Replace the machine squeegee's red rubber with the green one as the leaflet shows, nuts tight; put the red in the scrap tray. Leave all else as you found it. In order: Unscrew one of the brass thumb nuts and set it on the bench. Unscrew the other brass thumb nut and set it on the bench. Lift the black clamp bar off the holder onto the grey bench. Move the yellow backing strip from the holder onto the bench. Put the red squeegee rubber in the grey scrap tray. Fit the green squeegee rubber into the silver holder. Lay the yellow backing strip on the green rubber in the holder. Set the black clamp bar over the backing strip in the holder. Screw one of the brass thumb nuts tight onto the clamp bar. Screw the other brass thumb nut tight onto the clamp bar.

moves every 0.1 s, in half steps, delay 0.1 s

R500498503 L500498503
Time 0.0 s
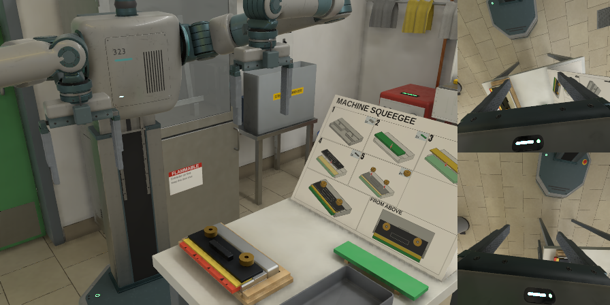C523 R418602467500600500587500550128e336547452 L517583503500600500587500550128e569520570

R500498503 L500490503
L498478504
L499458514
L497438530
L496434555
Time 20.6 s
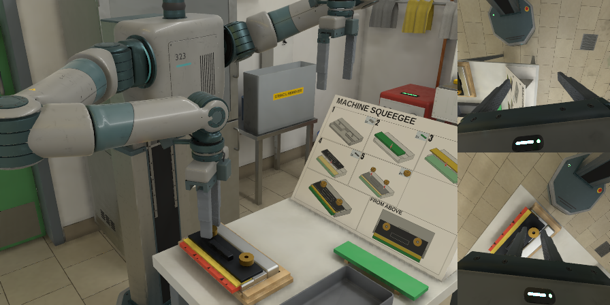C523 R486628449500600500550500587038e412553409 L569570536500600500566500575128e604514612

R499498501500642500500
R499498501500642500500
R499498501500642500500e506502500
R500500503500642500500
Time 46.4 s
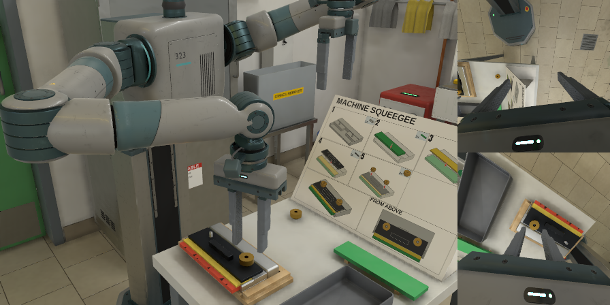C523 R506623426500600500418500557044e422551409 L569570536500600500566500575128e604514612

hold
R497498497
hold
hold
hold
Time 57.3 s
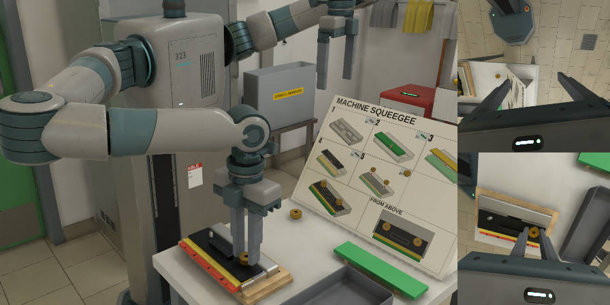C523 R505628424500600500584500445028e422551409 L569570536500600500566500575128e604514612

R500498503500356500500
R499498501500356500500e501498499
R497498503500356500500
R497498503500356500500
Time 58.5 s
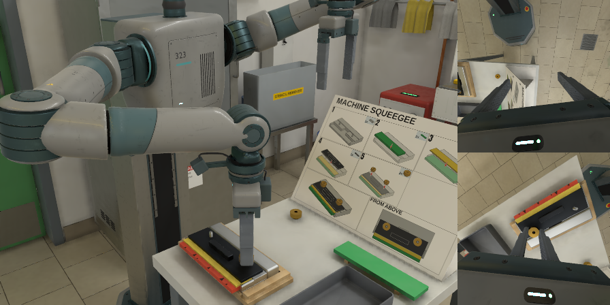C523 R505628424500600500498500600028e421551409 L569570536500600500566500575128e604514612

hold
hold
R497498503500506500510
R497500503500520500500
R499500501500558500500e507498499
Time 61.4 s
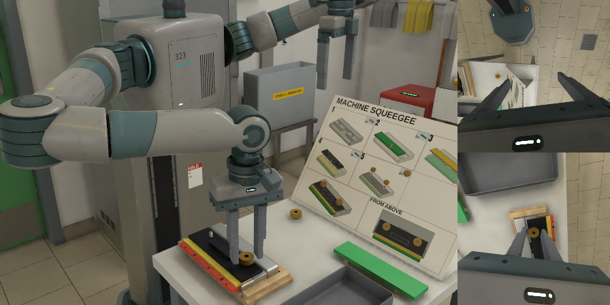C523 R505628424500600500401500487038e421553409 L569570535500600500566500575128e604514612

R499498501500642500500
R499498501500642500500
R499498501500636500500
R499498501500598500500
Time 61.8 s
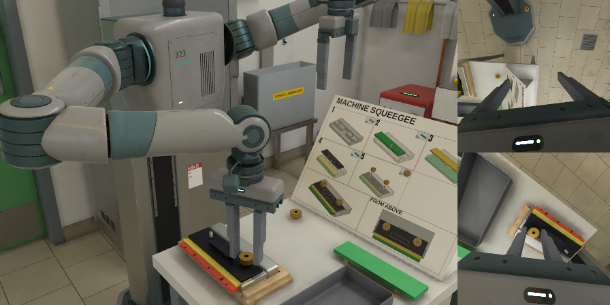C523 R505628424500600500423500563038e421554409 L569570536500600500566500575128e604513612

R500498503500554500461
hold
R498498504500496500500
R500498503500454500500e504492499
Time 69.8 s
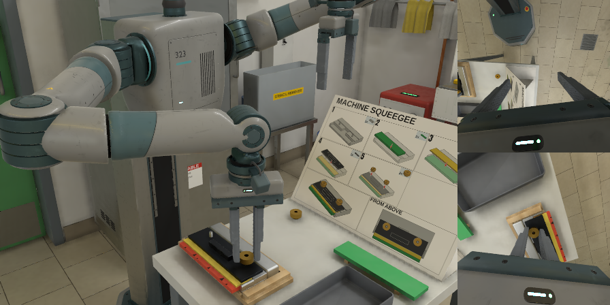C523 R505628424500600500405500470028e421553409 L569570536500600500566500575128e604513612

R499498501500356500500
R499498501500356500500
R499498501500356500500e504494499
R499498501500356500500
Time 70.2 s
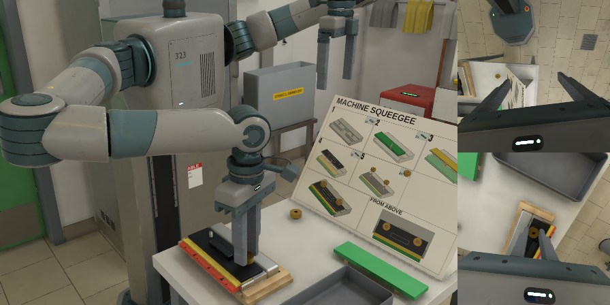C523 R505628424500600500457500410028e422553409 L569570536500600500566500575128e603513612

R499498501500356500500
R499498501500356500500
R499498501500356500500
R499498501500356500500e501494499
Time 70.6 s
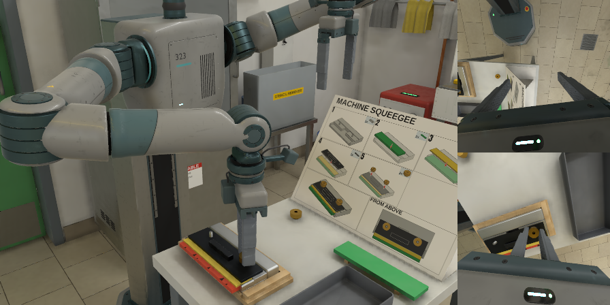C523 R505628424500600500537500407028e422552409 L569570536500600500566500575128e603513612

R499498501500356500500
R499498501500356500500
R499498501500356500500
R499498501500356500500
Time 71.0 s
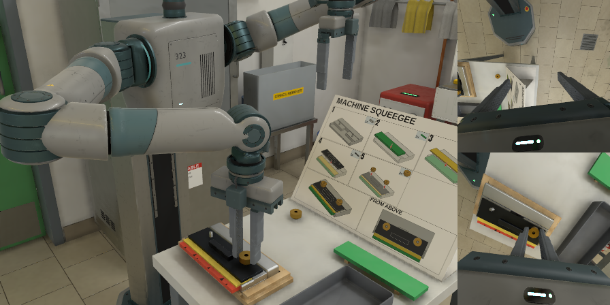C523 R505628424500600500593500463028e422552409 L569570536500600500566500575128e603513612

R499498501500356500500e504496499
R499498501500356500500
R499498501500356500500
R499498501500356500500
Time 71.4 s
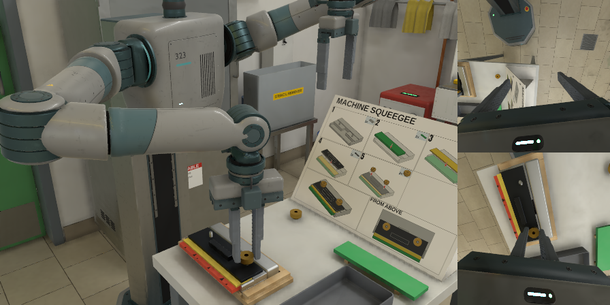C523 R505628424500600500590500543028e422551409 L569570536500600500566500575128e603513612

R499498501500356500500e504498499
R499498501500356500500
R499498501500362500500
R499498501500400500500
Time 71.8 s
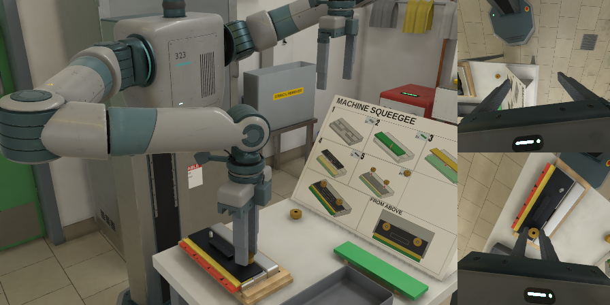C523 R505628424500600500530500595028e421551409 L569570536500600500566500575128e603513612

hold
hold
hold
hold
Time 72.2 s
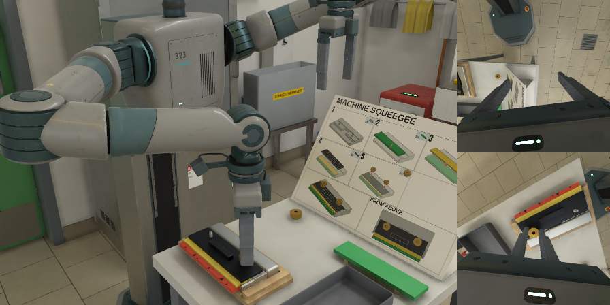C523 R505628424500600500497500600028e421551409 L569570536500600500566500575128e603513612

hold
R499498501500506500510
R499500501500520500500
R499500501500558500500e504498499
R500500503500596500500
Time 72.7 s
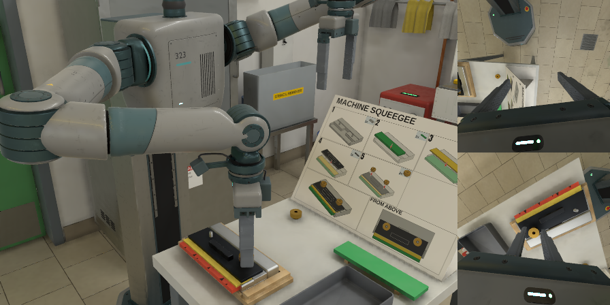C523 R505628424500600500503500600038e421551409 L569570536500600500566500575128e603513612

R500498503500624500500
R500498503500636500500
R499498501500638500500e504500499
R499498501500640500500
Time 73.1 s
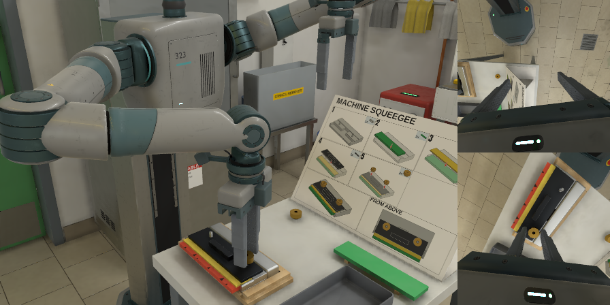C523 R505628424500600500565500576038e422552409 L569570536500600500566500575128e603513612

R499498501500640500500
R500498503500640500500
R499498501500640500500e501500499
R499498501500640500500
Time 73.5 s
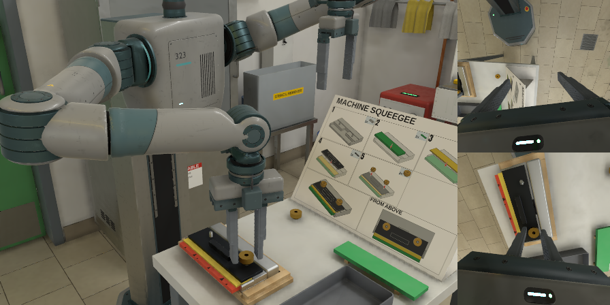C523 R505628424500600500600500506038e422552409 L569570536500600500566500575128e603513612

R499498501499640499500
R498498504500640500500
R498498504500640500500
R499498501500640500500e501500499
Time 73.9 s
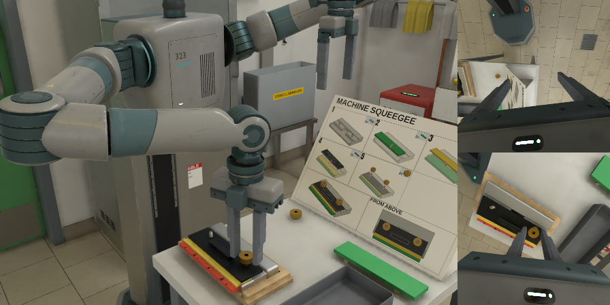C523 R505628424500600500567500426038e422552409 L569570536500600500566500575128e603513612

R500498500499640499500
R500498500499640499500
R500498503500640500500
R498498504500632500500
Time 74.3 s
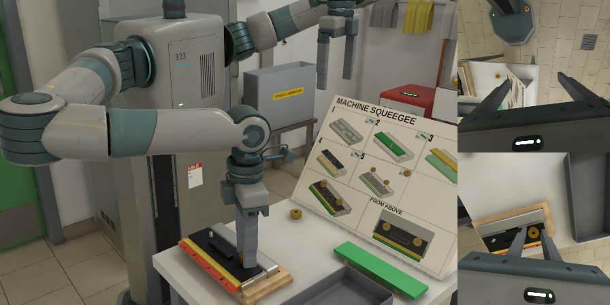C523 R505628424500600500503500400038e421553409 L569570536500600500566500575128e603513612

R500498503500596500500e508500500
R499498501500552500462 Le504506496
hold
R499498501500496500500
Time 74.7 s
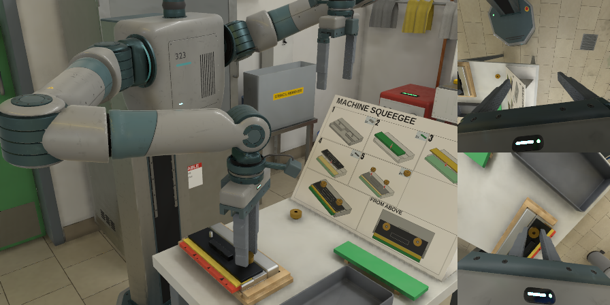C523 R505628424500600500454500411029e422553409 L569570536500600500566500575128e604514612

R499498501500456500500
R499498501499414499500
R499498501499382499500e506496500
R499498501500370500500
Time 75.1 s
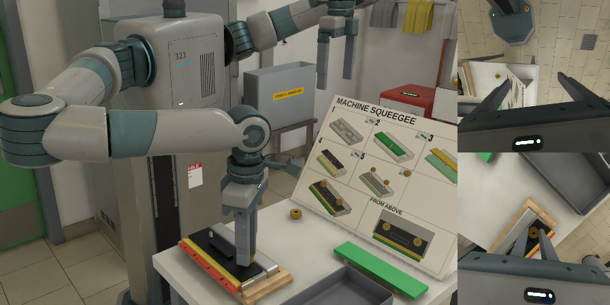C523 R505628424500600500480500402029e421553409 L569570536500600500566500575128e604514612

R499498501500366500500
R499498501500366500500
R499498501500364500500e504494499
R499498501500364500500
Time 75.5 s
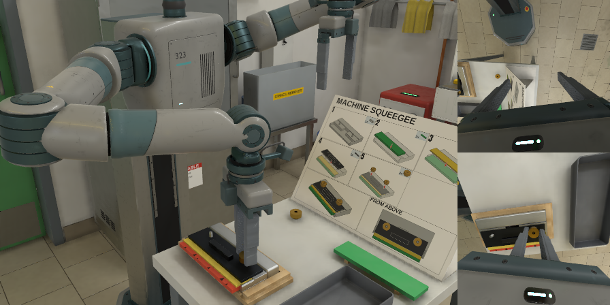C523 R505628424500600500553500415029e421552409 L569570536500600500566500575128e604514612

R499498501500364500500
R499498501500366500500
R499498501500366500500
R499498501500364500500e504496499
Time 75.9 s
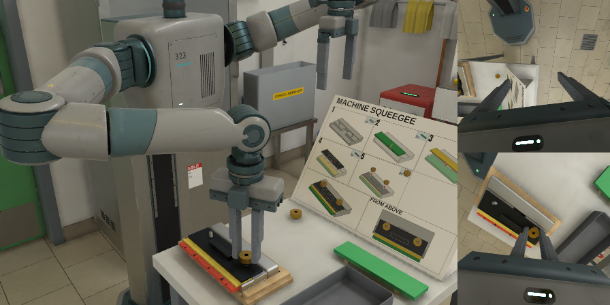C523 R505628424500600500597500476029e421552409 L569570536500600500566500575128e604514612

R499498501500364500500
R499498501500364500500
R499498501500366500500
R499498501500366500500e504498499
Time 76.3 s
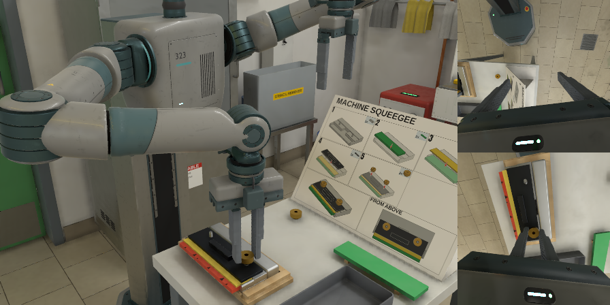C523 R505628424500600500586500551029e422551409 L569570536500600500566500575128e604514612

R499498501500364500500
R499498501500372500500
R499494501500408500500
R499492501499450499500
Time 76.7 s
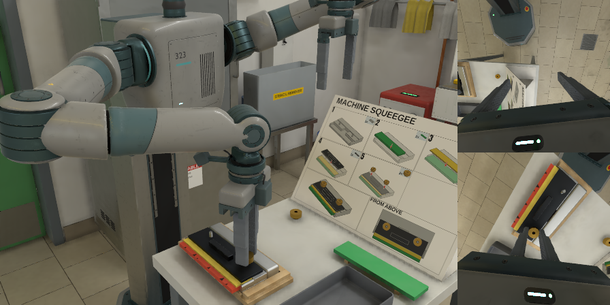C523 R505628424500600500529500596029e422551409 L569570536500600500566500575128e604514612

hold
hold
R500496503500498500500
R500496503
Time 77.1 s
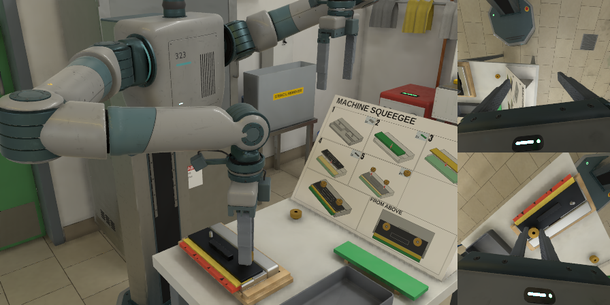C523 R505627424500600500515500599029e421551409 L569570536500600500566500575128e604514612

hold
hold
R500480503
R503466506500502500500
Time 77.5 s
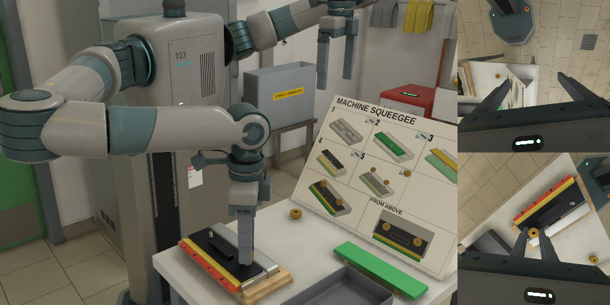C523 R505626424500600500515500599029e421551409 L569570536500600500566500575128e604514612

R522458521500506500500
R543464539500510500500e558480501
R571478563499516501500e593484505
R591488579499522501500e613488508
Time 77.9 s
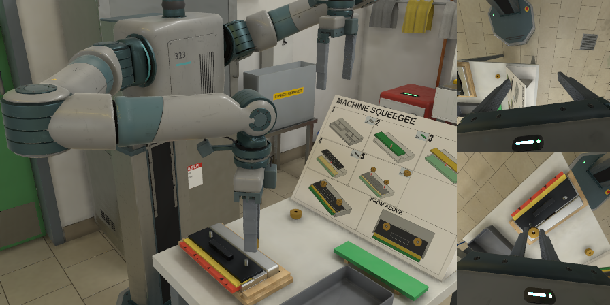C523 R511621429500600500520500598029e428548409 L568570536500600500566500575128e604514612

R603494590500526500500e631494516
R606496593501526499500
R604498594501526499500
R604500594500526497500
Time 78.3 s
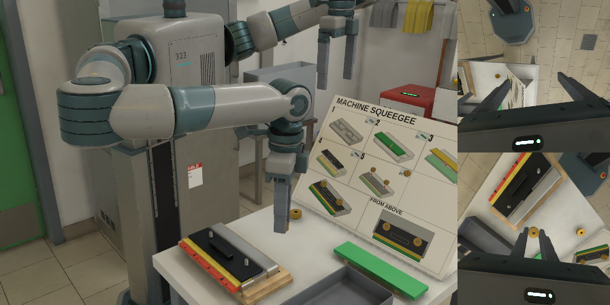C523 R528620444499600500534500594029e450547412 L569570536500600500566500575128e604514612

R604504594499526499500
R603514590499526499500
R590542581500522500500
R572570564500518497500e587538542
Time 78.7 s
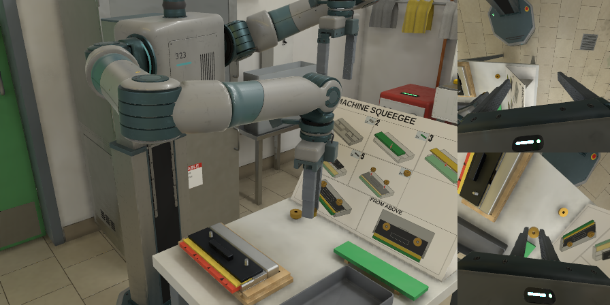C523 R547624460499600500548501588029e470549419 L569570536500600500566500575128e604514612

R546584542e558546531
R522580521500506497500
R507562507
R499542501
